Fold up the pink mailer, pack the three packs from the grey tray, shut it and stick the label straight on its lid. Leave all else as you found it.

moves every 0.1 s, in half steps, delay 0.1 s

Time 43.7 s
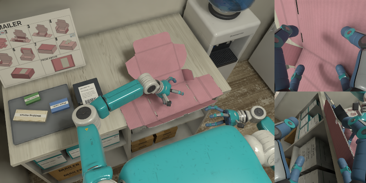C557 R594751372401511489489494599096t500447623i553500624m500557622r447500624e677743311 L550749406562574526479547415090t500551623i553500623m500448623r448500623e458708350

hold
hold
R522496519m500499500 Lt500516498r497500499
R544494539499498498500
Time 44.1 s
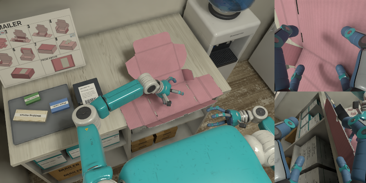C557 R596751373401511489489494599094t500447623i553500624m500554623r447500624e677743312 L550749406562574526479548415091t500552623i553500623m500448623r447500623e458709350

R541490547 Lt500517497
R522486543500498500500
R500478540
R482474537
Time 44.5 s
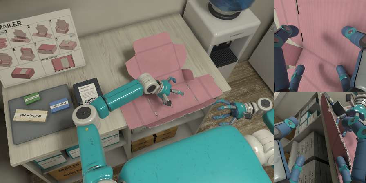C557 R601748383401512488487494599092t500447623i553500624m500552623r447500624e678742320 L550749406562574526479547415092t500553623i553500623m500448623r446500623e458709350

R468478533 Lt500516498
R460482530 Lr499500500
R452488520
R449492506
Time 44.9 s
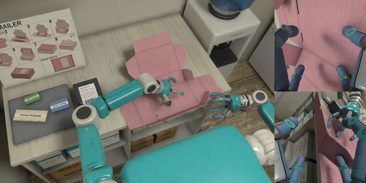C557 R593745389401512488487494599091t500447623i553500624m500551623r447500624e676744329 L550749406562574526479547415092t500553623i553500623m500448623r446500623e458708350

R452494486m500503501e495504510 Lr499500501
R459496471
R467506463 Lr500500501
R471514462 Lt500515498
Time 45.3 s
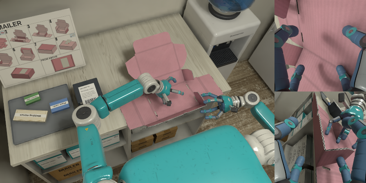C557 R584745384401512488487494599095t500447623i553500624m500555624r447500624e675745329 L550749406562574526479547415093t500554623i553500623m500448623r446500623e458708350

R474518460m500498500
R482516468 Lt500514498
R507494502m500497500 Lt500502500i496500500m500504500r504500500
R535472536 Lt500495501i490500500m500510500r510500500
